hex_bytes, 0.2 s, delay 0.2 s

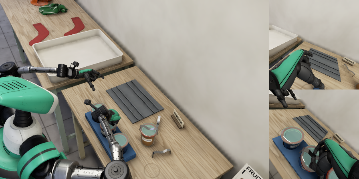R -90 1066 886, -15 99 7, 63 3 78, 2, tips 18 33 107, 19 57 108, 6 45 63, -10 43 56, -22 42 51. L -166 988 1124, 72 63 -29, -37 0 -93, 71, tips 15 12 123, 15 -105 123, 6 -44 74, -9 -40 66, -21 -39 60. Base. Camera 1186, 3 68 74, 100 -5 0

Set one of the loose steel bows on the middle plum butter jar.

800800800800800800E8F7FF7DD7FF7F98467FF80080880D80080080080080080080080080080080080041F800800800800800800800800800800800800800800800800800800
